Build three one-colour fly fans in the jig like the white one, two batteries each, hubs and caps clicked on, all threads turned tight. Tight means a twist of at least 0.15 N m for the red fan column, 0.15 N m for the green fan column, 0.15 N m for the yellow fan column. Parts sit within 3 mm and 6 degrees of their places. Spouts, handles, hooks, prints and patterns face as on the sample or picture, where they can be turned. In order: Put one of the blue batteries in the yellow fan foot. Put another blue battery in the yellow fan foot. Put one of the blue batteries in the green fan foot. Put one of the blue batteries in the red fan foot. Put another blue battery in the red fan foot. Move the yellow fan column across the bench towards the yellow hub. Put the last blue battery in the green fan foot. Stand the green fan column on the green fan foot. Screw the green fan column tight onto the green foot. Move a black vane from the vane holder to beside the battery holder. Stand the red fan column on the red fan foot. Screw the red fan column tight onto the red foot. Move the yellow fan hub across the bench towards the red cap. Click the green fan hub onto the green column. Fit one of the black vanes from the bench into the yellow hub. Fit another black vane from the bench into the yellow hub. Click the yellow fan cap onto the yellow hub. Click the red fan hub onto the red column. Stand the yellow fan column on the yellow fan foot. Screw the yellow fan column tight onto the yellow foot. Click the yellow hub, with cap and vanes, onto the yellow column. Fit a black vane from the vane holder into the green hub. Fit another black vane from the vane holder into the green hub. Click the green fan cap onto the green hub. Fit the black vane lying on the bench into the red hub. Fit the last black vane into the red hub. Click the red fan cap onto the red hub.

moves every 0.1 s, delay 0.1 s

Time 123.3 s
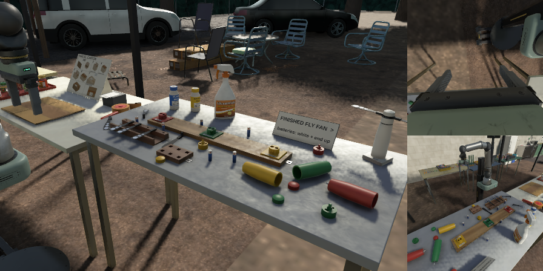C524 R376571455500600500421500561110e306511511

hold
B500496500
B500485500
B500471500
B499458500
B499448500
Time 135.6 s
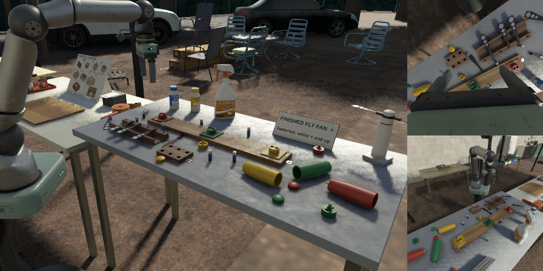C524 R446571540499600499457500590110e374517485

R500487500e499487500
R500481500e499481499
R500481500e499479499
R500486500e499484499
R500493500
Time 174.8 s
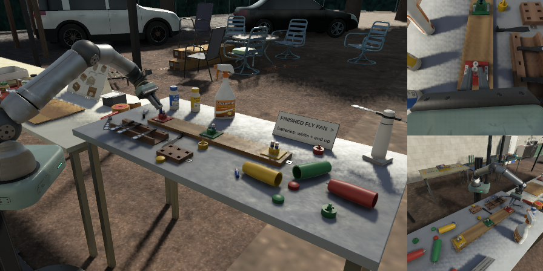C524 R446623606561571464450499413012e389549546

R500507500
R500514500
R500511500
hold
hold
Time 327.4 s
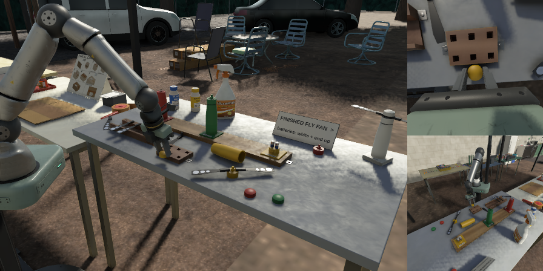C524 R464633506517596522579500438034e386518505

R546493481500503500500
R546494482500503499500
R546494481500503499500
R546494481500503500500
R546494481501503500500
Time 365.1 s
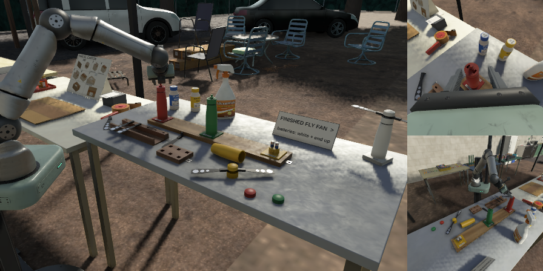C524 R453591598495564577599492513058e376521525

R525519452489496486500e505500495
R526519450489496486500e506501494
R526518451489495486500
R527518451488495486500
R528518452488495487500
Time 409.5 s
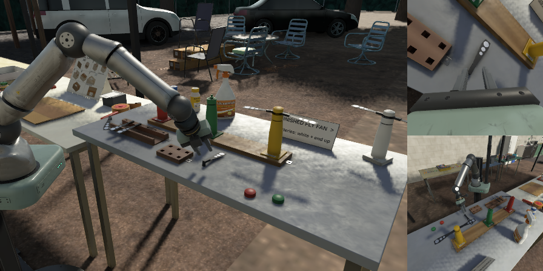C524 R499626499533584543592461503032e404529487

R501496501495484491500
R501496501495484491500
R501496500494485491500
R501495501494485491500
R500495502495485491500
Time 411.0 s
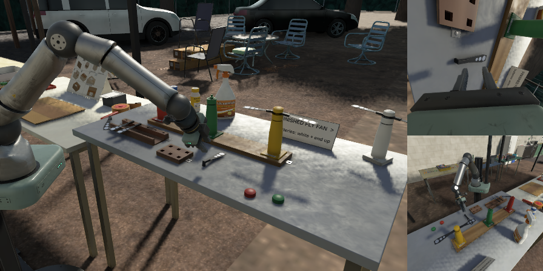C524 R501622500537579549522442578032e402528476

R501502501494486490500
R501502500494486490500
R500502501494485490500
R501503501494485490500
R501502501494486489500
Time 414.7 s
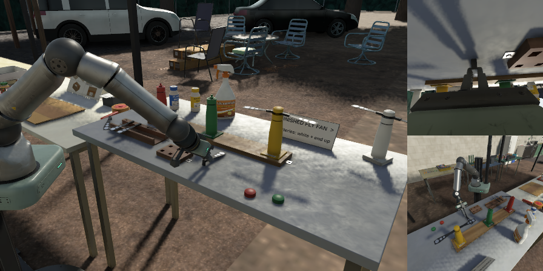C524 R502634502542573553421500562010e407536461

R500477514496514505504
R500479517496517505500
R500479516496518505500
R500479517496518505500
R500479517496518504500
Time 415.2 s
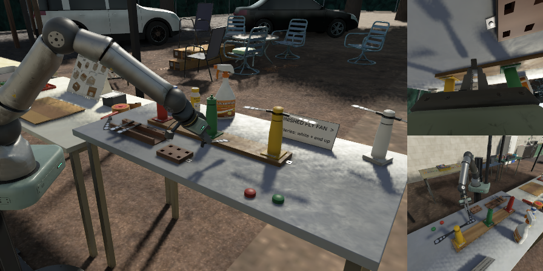C524 R502620510547580537440499580010e399524481

R500479517496519502500
R501479517497519501500
R500479517497519501500
R500479516497519500500
R500479517497519499500
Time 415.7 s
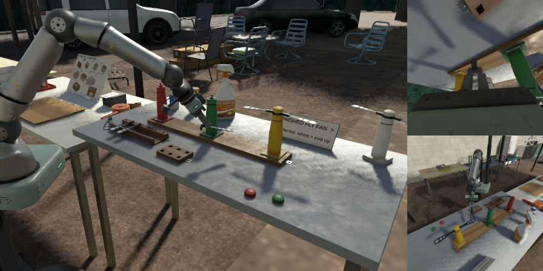C524 R502609519552584514470502595010e390521505

R500479516497519499500
R500478517498519497500
R500478517498519496500
R500478516498518495500
R501478516498518494500
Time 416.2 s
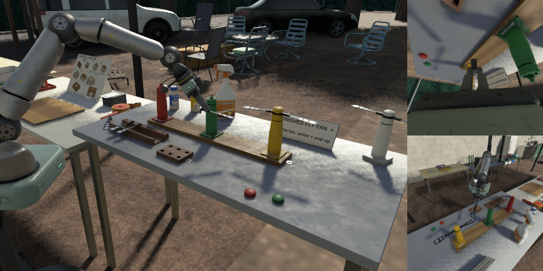C524 R502597528557582491506507600010e382525526

R502479518498518494500
R504482520498518493500
R509486523498517492500
R514489526499516491500
R520494529499516490500
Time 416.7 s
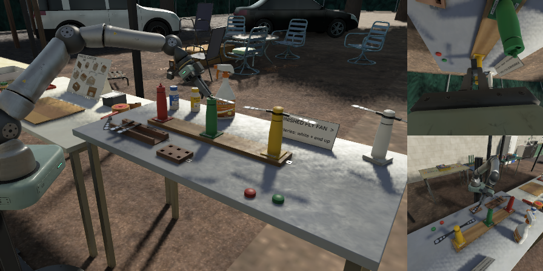C524 R504586538560574469539507592010e380537543

R523497529499515490500
R519502525499512492500
R513505517499508494500
R507503509500503496500
hold
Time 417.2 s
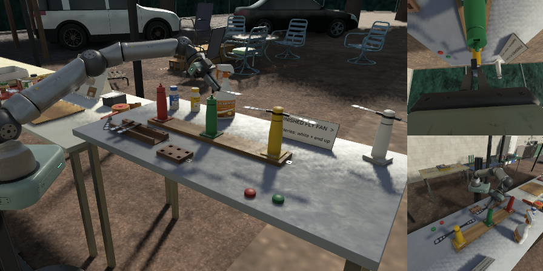C524 R513585552561563452561501579010e394559547

hold
hold
R500506501499500497500
R499510500499501493500
R498512501499501492500
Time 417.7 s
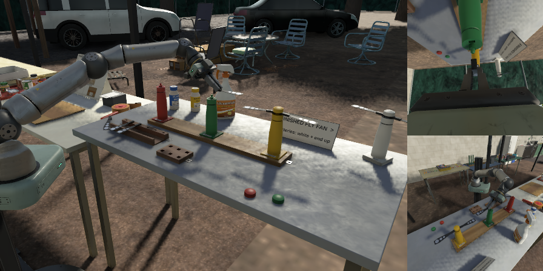C524 R514586553562562452562499579010e394560548

R498509500499500493500e484508516
R499506500500500495500
R498504500500500496500
R497503500500500499500
R497502501500500503500
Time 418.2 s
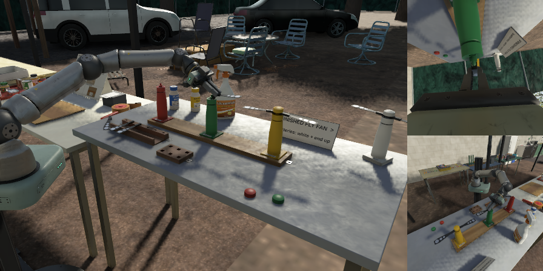C524 R513591553569554451562493578010e386563555

R500504500500500507500
R501508500500500510500
R502510500501500510500
R502509500501500507500
hold
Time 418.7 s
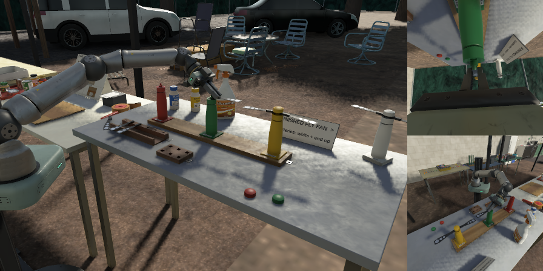C524 R513594553562561451562500578010e392563551

R500501500500500501500
hold
hold
R500500500500500500521
hold
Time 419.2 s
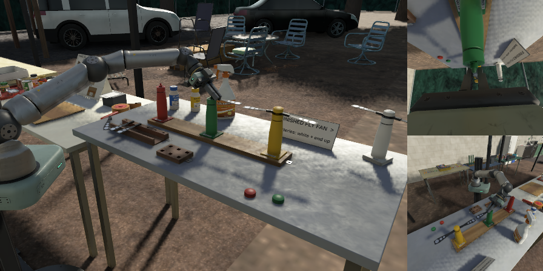C524 R514595553560563451562501578010e394564550

hold
hold
R500498500
R499485500
R495471501500498502500
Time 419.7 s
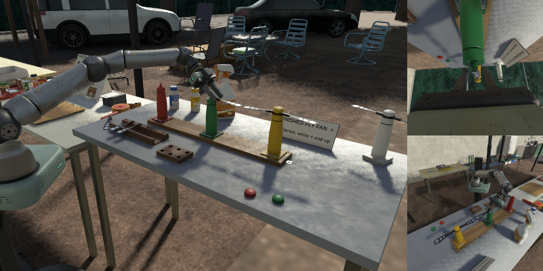C524 R514594553560563451562501578031e394564550

R482473504501493506500
R469483508501488509500
R462489511501485510500
R461493510501484511500
R462499510501484510500
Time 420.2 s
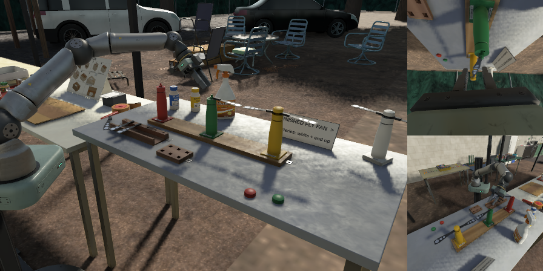C524 R500583557559572464545507589031e381548550

R463505510501484509500
R464512510502484508500
R465517509502483508500e472473487
R465520510502482507500
R465522511502482506500
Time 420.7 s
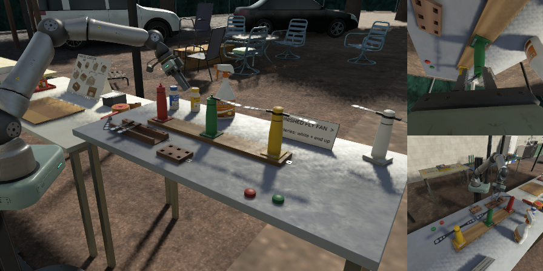C524 R480588562556582485513510599031e363529544

R465522509502483505500
R466522510502482504500
R466522510503482503500
R465521509503482503500
R465521509503481502500
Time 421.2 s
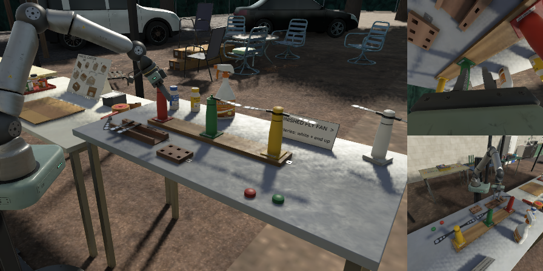C524 R461601567551586507478505597031e354517532

R466521509503481501500
R466522510504482500500
R465522510504482499500
R465521509504482498500
R466519509504482498500
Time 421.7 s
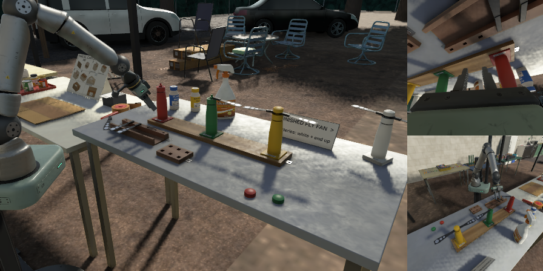C524 R441613573545584530446500584031e354509518

R472516508503485498500
R478512506503489498500
R480512506503490498500
R481511505503490497500
R481510506503490497500
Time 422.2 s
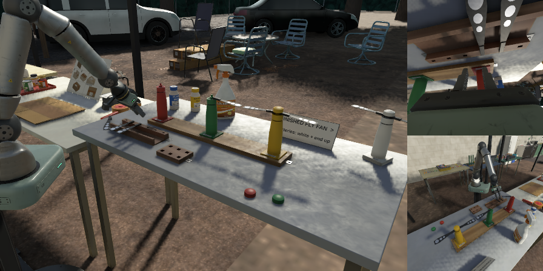C524 R428621576540580545427498568031e362507506

R484508506502492498500
hold
hold
hold
hold
R500511500501500499500
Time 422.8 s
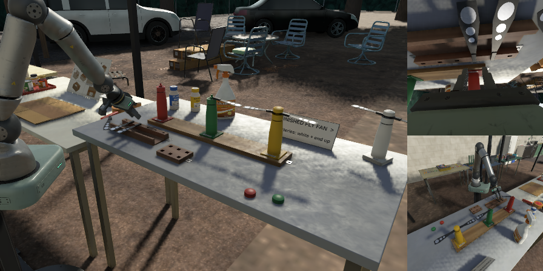C524 R423623578538578550421499562031e368508500

R500521500501501499500
R500524500500501499500
R499519500e519510505
R500511500e513507501
Re504502500
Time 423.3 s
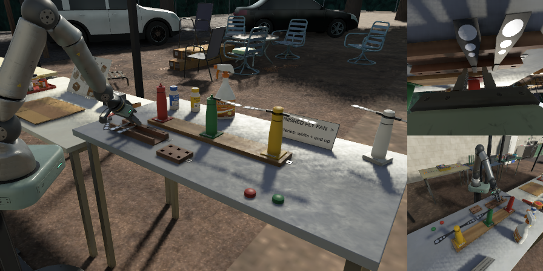C524 R423632578540577550422500562031e377512503

R499500500
hold
hold
hold
R500500500500500500476
hold
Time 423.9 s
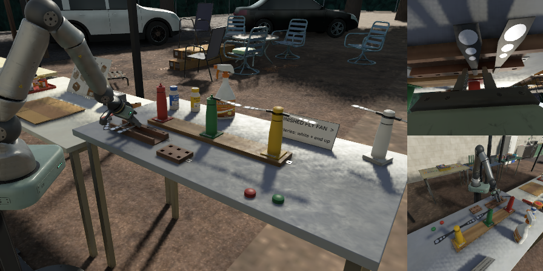C524 R423633578540577550422500562031e378513503

hold
hold
R500492500
R501476500500500500496
R504471499499502501500
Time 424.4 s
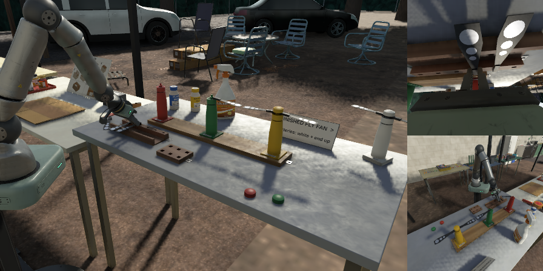C524 R423630577540577550422500562010e377512502

R510479498499505503500
R514486498499508504500
R515488497498508504500
R516488498498509503500
R518491497498510503500
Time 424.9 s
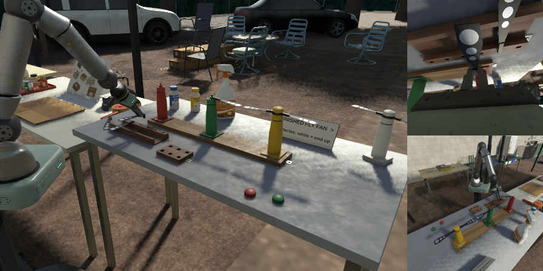C524 R429620577540581544429497571010e363507505

R519492496498511503500
R522490495498512504500
R528488495497515504500
R532486494497518504500
R532485494497519503500
